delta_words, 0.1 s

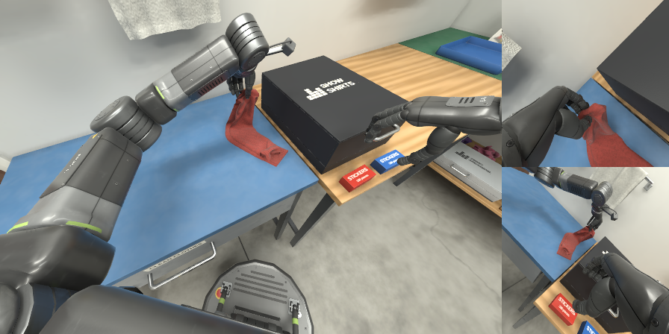R 272 266 230, -12 98 13, -67 -18 72, 57, tips 15 11 124, 21 83 125, 4 83 125, -13 83 122, -28 85 109. L -25 318 522, -2 100 7, 24 7 -97, 1, tips 17 -44 121, 23 -61 126, 4 -60 125, -13 -53 122, -27 -55 109. Base. Head 12 46. Camera 606, -3 81 58, 100 3 0

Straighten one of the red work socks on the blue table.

R right 16 near 1 cw 3t500500500i500500500m500500500r500500500l500500500 L right 10 up 5 near 21 tipaway 1 ccw 2 tipleft 1 close 1t502478489i497520492m500510495r500499500l500500500 B500500500
